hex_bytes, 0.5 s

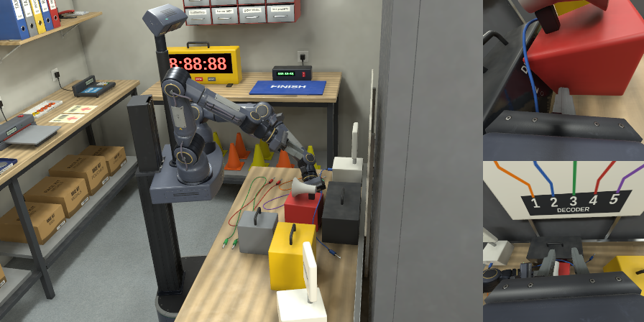R 161 806 1647, 80 58 -14, -17 -1 -99, 32. L 235 1117 1757, 6 53 -85, -88 43 20, 0. Base. Camera 1957, -3 45 89, 100 8 0

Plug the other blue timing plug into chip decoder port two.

800800800800800800B628BC7FA90F800800800FFF8017FF7FD
